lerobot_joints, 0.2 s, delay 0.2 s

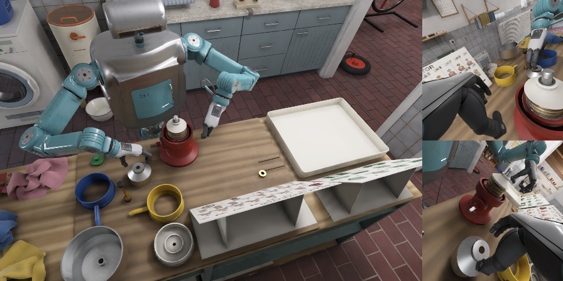R joints 54 57 -35 122 91 -80 -24, 426 -199 932, 0 0 -100, 24 97 0, 68, tips 15 6 124, 24 88 125, 6 88 125. L joints 73 40 -46 117 78 -80 37, 468 83 1005, -21 -28 -93, -81 59 1, 26, tips 16 -19 106, 16 -76 108, 6 -43 74. Torso joints 239. Base. Camera 1018 -246 1767, -51 35 -79, 52 85 4
{"right_j1.pos": 54.4, "right_j2.pos": 56.8, "right_j3.pos": -34.8, "right_j4.pos": 121.6, "right_j5.pos": 91.3, "right_j6.pos": -79.6, "right_j7.pos": -24.0, "right_grip.pos": 71, "right_thumb_x.pos": 15.3, "right_thumb_y.pos": 5.6, "right_thumb_z.pos": 124.4, "right_index_x.pos": 23.9, "right_index_y.pos": 88.3, "right_index_z.pos": 125.3, "right_middle_x.pos": 6.1, "right_middle_y.pos": 88.4, "right_middle_z.pos": 125.3, "left_j1.pos": 72.9, "left_j2.pos": 40.3, "left_j3.pos": -45.5, "left_j4.pos": 117.4, "left_j5.pos": 78.1, "left_j6.pos": -80.2, "left_j7.pos": 36.5, "left_grip.pos": 27, "left_thumb_x.pos": 15.7, "left_thumb_y.pos": -18.5, "left_thumb_z.pos": 106.4, "left_index_x.pos": 16.3, "left_index_y.pos": -75.7, "left_index_z.pos": 107.8, "left_middle_x.pos": 6.1, "left_middle_y.pos": -43.3, "left_middle_z.pos": 74.2, "t1.pos": 238.7, "forward.pos": 0.0, "left.pos": 0.0, "turn_left.pos": 0.0}

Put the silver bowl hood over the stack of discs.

{"right_j1.pos": 53.4, "right_j2.pos": 57.1, "right_j3.pos": -35.0, "right_j4.pos": 121.6, "right_j5.pos": 90.8, "right_j6.pos": -78.8, "right_j7.pos": -24.6, "right_grip.pos": 71, "right_thumb_x.pos": 15.3, "right_thumb_y.pos": 5.2, "right_thumb_z.pos": 124.4, "right_index_x.pos": 23.9, "right_index_y.pos": 88.5, "right_index_z.pos": 125.3, "right_middle_x.pos": 6.1, "right_middle_y.pos": 87.9, "right_middle_z.pos": 125.3, "left_j1.pos": 73.0, "left_j2.pos": 40.3, "left_j3.pos": -45.5, "left_j4.pos": 117.4, "left_j5.pos": 78.1, "left_j6.pos": -80.2, "left_j7.pos": 36.6, "left_grip.pos": 27, "left_thumb_x.pos": 15.7, "left_thumb_y.pos": -18.0, "left_thumb_z.pos": 106.4, "left_index_x.pos": 16.2, "left_index_y.pos": -76.0, "left_index_z.pos": 107.6, "left_middle_x.pos": 6.1, "left_middle_y.pos": -43.2, "left_middle_z.pos": 74.2, "t1.pos": 238.7, "forward.pos": -0.1, "left.pos": -0.1, "turn_left.pos": 0.0}
